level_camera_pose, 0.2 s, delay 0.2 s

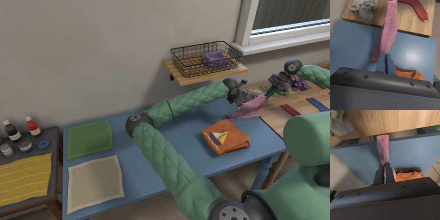R 614 769 1060, -40 92 -1, 37 15 -92, 6. L 423 770 983, 50 80 33, 37 15 -92, 4. Base. Camera 1714, -1 64 77, 100 1 0
R653692515460592499537515408006 L606692496550580533537515408004 B500500500

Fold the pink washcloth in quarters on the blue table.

R653679513462592496537511408007 L605680493551580530537511408000
